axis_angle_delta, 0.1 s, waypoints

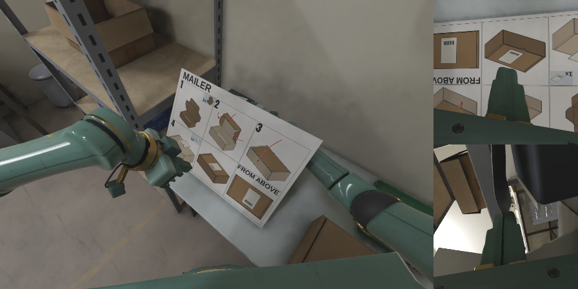R 622 -103 107, 69 72 -9, -7 -6 -100, 0. L 363 45 181, 22 -46 -86, 91 40 2, 0. Base. Camera 133 -7 581, 58 -6 -81, -10 -100 0

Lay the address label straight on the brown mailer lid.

right position: -0.2 -0.2 2.3; rotation: 0.76 -0.59 0.27 1.9
left position: 0.1 0.0 0.0; gripper: 0.0
base: 0.0 0.0 0.1
